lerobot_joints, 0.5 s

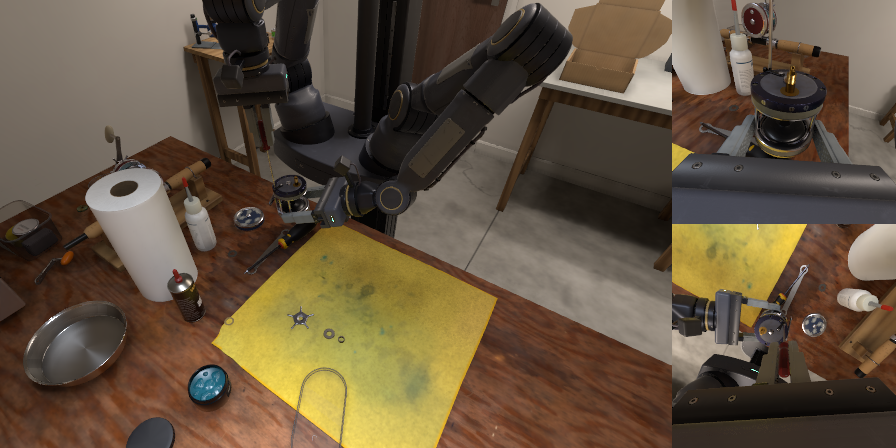R joints -69 50 -58 65 25 91 163, 446 72 245, -2 5 -100, 59 -80 -6, 11. L joints 42 34 27 125 65 41 28, 413 99 73, 30 -89 -34, -95 -32 0, 69. Torso joints 528. Base. Camera 863 514 594, -60 -41 -69, -56 83 0
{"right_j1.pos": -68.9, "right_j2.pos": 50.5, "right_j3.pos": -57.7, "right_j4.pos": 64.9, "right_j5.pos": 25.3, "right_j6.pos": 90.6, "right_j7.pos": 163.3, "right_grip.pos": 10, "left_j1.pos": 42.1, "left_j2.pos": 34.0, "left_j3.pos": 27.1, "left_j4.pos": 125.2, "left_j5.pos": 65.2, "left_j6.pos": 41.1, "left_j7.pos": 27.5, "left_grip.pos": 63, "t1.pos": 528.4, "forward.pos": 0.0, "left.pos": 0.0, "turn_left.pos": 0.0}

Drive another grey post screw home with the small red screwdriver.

{"right_j1.pos": -64.4, "right_j2.pos": 45.3, "right_j3.pos": -44.6, "right_j4.pos": 65.4, "right_j5.pos": 15.9, "right_j6.pos": 88.2, "right_j7.pos": 113.2, "right_grip.pos": 0, "left_j1.pos": 42.2, "left_j2.pos": 33.9, "left_j3.pos": 27.1, "left_j4.pos": 125.3, "left_j5.pos": 65.2, "left_j6.pos": 41.3, "left_j7.pos": 27.5, "left_grip.pos": 54, "t1.pos": 528.4, "forward.pos": 0.0, "left.pos": 0.0, "turn_left.pos": 0.0}
